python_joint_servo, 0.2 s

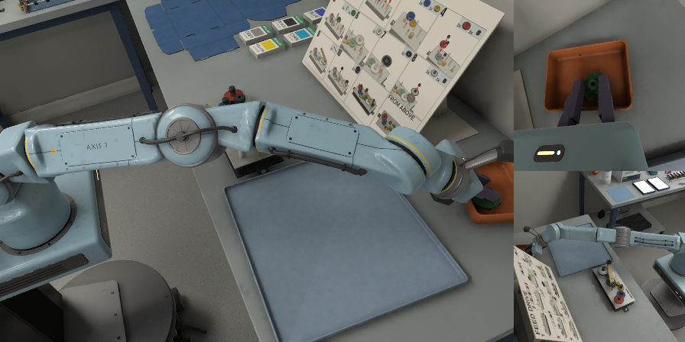R joints 21 79 -41 27 67 37 127, 849 -397 36, 79 -24 -56, -29 -96 -1, 23. Torso joints 405. Base. Camera 396 -674 589, 16 67 -73, 92 -36 -12
arm.servo_j([0.364, 1.371, -0.718, 0.478, 1.167, 0.650, 2.214])
arm.gripper.move(0.023)
torso.move(0.405)
base.move(0.000, 0.000, 0.000)

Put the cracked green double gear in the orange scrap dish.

arm.servo_j([0.360, 1.356, -0.705, 0.506, 1.177, 0.645, 2.190])
